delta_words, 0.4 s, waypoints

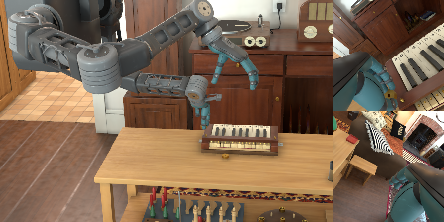R 173 553 1505, 0 100 0, 94 0 -35, 96, tips 15 -12 123, 21 106 124, 4 106 125, -13 107 122. L 115 913 2004, 0 100 0, -17 0 -99, 16, tips 15 -30 124, 24 -60 125, 6 -63 125, -10 -43 56. Base. Camera 1019, -2 39 92, 100 4 0

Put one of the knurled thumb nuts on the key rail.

R right 0 L right 6 down 12 near 3 tipaway 0 close 15t500486496i499505498m500508497r500500500 B500500500
